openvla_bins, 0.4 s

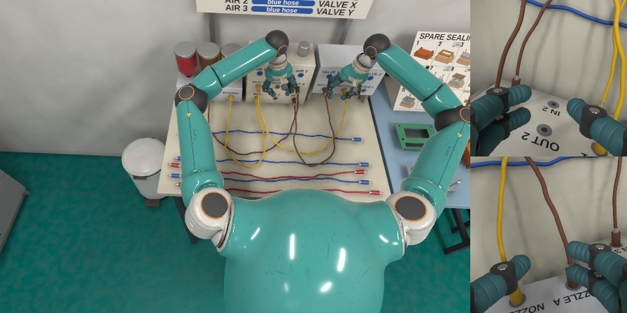R 371 -223 1085, -18 42 89, -97 -24 -8, 31, tips 0 -25 145, 12 24 147, -12 24 147. L 162 -234 1079, 18 40 90, -97 22 10, 31, tips 0 25 145, 12 -23 147, -12 -23 147. Base. Camera 951, 2 -51 -86

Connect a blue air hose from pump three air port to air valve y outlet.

141 147 123 120 159 173 63 128 128 128 128 128 128 128 128 128 77 145 123 121 95 79 63 128 128 128 128 128 128 128 128 128 128 128 128
